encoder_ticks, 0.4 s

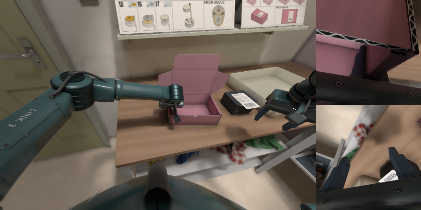R joints 104 87 -96 124 -96 93 -110, 370 -396 146, 17 -12 -98, 55 84 -1, 70. L joints 87 1 -106 76 -126 69 -93, 569 -60 33, 57 1 -82, 0 100 1, 10. Torso joints 293. Base. Head 0 43. Camera 112 0 466, 73 0 -68, 0 -100 0
3236,3036,954,3464,952,3102,799,70,3036,2054,846,2913,616,2837,994,10,293,0,0,2048,2047,2537

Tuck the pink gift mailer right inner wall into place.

3246,3247,982,3569,937,3194,976,78,3022,1964,853,2809,630,2835,971,7,294,0,0,2048,2047,2537
